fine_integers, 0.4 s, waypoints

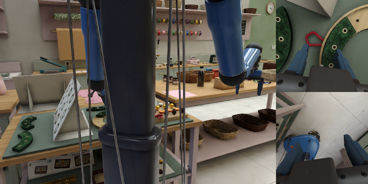R 553 -415 211, 0 0 -100, 0 -100 0, 94. L 512 415 74, 28 -21 -94, -61 -79 0, 58. Base. Camera -588 -192 466, 91 33 -24, 33 -94 -1
55323,-41540,21083,-31408,2,-15,9400,51166,41503,7403,28233,-9628,5178,5803,0,0,0

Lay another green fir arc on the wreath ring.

55436,-41445,21042,-31417,1,3,9400,58496,48547,6677,28737,-8501,5065,5803,6,7,3
